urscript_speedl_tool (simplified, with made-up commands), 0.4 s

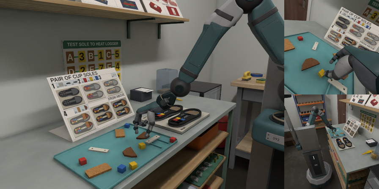R -3 357 772, -21 96 -20, -82 -6 57, 17, tips 15 25 124, 15 69 125, 6 43 74. Base. Camera 422, 0 25 97, 100 0 0

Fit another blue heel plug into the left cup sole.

speedl(in_tool([0.258, -0.077, 0.084, 0.14, 0.37, -0.09]), a=5)
rq_move(210)
set_thumb([0.000, 0.000, 0.000])
set_index([0.000, 0.000, 0.000])
set_middle([0.000, 0.000, 0.000])
set_base([0.000, 0.000, 0.000])
